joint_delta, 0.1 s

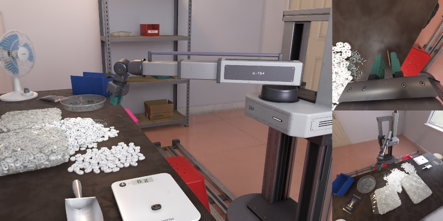R joints 33 147 141 -8 -73 27, 661 -420 789, 17 -27 -95, -85 -53 0, 19. Torso joints 492. Base. Camera 900 918 1150, -34 -90 -29, -94 35 0

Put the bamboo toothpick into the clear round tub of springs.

R499499499497506502500 T473
